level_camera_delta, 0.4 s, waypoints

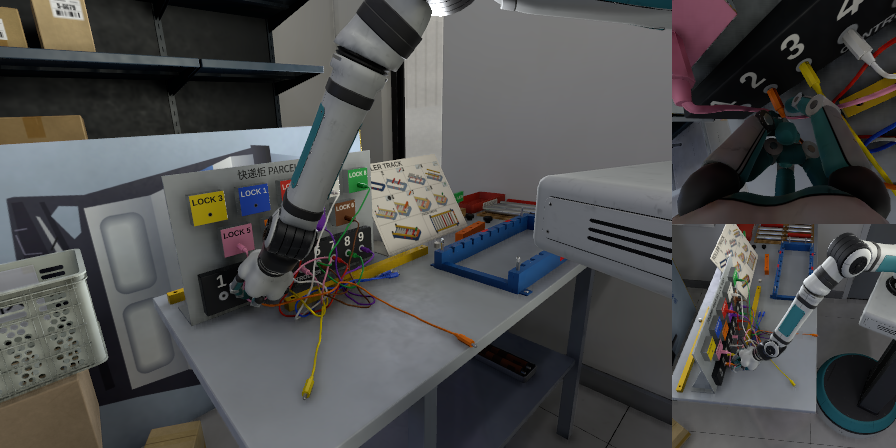R -198 332 676, -45 68 57, 43 73 -54, 25, tips 0 17 122, 15 -5 147, -15 -21 75, 13 -15 97, -14 -6 146. Base. Camera 386, -2 27 96, 100 7 0

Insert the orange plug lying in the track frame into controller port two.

R502504496500500500507t500511481i500500500m502503515r499498496l498501500 B500500500
